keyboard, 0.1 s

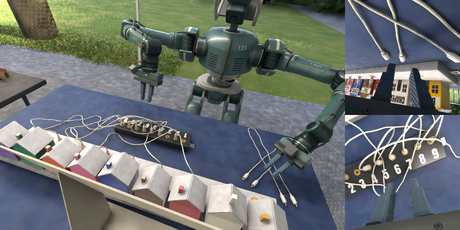R -85 426 653, -11 98 -18, -89 -1 45, 24. L 402 540 393, -66 68 -31, 42 -1 -91, 24. Base. Camera 597, 4 62 79, 100 -7 0

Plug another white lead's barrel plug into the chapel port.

L> a3 f1 s1 z5
